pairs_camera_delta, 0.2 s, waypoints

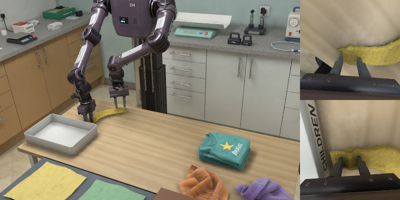R -344 122 1849, 6 88 47, 42 -45 79, 36. L -176 35 1945, 5 88 47, -98 13 -13, 36. Base. Camera 985, -5 -88 -47

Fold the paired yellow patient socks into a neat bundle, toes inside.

R: position x=+0 y=+0 z=+0 rotation rx=+0.0 ry=+0.0 rz=+0.0 | L: position x=+0 y=+0 z=+0 rotation rx=+0.0 ry=-0.1 rz=+0.1 | base forward=+0 left=+0 turn_left=+0.0
